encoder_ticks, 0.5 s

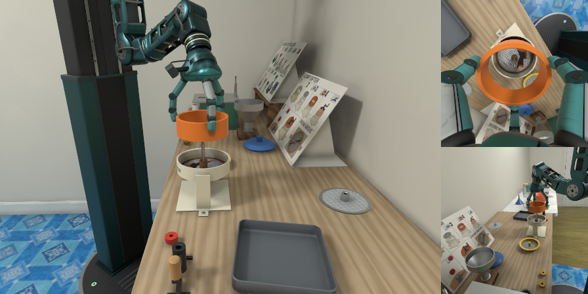R joints 3 -5 121 -18 -79 -154, 394 -53 225, 0 0 -100, -85 52 0, 123, tips 0 -71 154, 60 35 153, -61 35 153. Torso joints 844. Base. Camera 845 -573 412, -56 74 -36, 80 60 0
2086,1986,3422,1841,1148,293,123,0,-71,154,60,35,153,-61,35,153,844,0,0,2048

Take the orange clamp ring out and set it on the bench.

2077,2000,3430,1843,1123,286,108,0,-51,155,28,17,151,-29,17,153,844,0,0,2048
